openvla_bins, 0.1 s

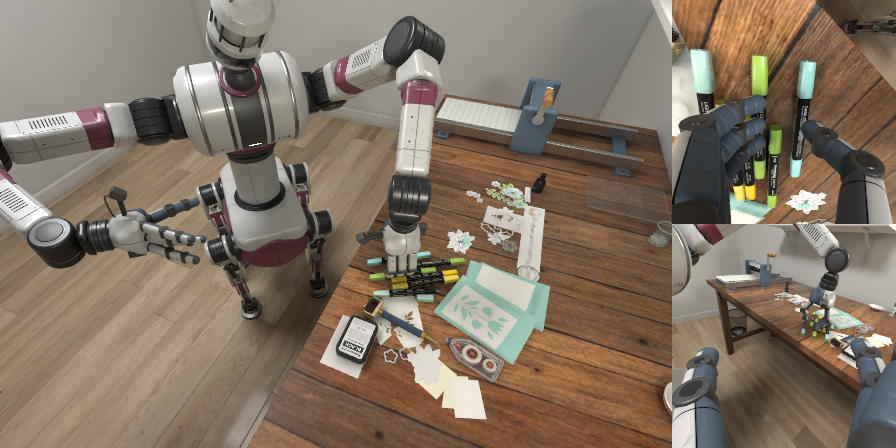R -285 -7 741, 93 -18 33, 37 51 -78, 126, tips 0 -76 145, 23 102 129, 0 74 147, -23 102 129. L 139 85 870, 2 60 80, -13 -80 59, 35, tips 0 27 145, 23 -26 147, 0 -26 147, -23 -26 147. Camera 714, -3 -71 -71

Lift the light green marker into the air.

128 128 128 128 128 128 255 128 128 128 128 128 128 128 128 128 128 128 128 116 129 127 128 128 128 76 128 128 128 128 128 128 128 128 128 128 128 128
